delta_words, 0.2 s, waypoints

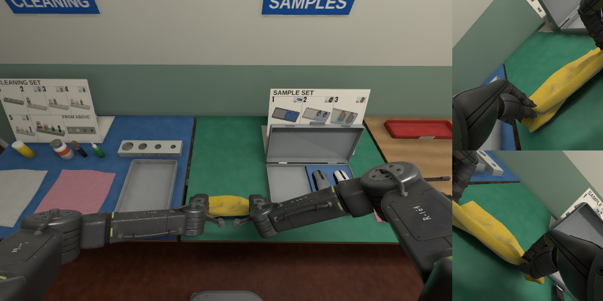R 95 735 291, 0 100 0, 0 0 100, 0, tips 12 30 105, 17 43 106, 4 41 105, -11 38 103, -23 40 92. L -78 734 293, 0 100 0, -1 0 -100, 0, tips 14 -34 106, 22 -43 106, 4 -42 107, -10 -38 103, -24 -40 92. Base. Head 0 52. Camera 800, 0 79 61, 100 0 0

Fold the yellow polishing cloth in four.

R up 45 away 23t502517494i500491497m500495498r500500500l500500500 L up 45 away 22 tipaway 0t500478493i495512495m500507496r500500500l500499500 B500500500 E499500
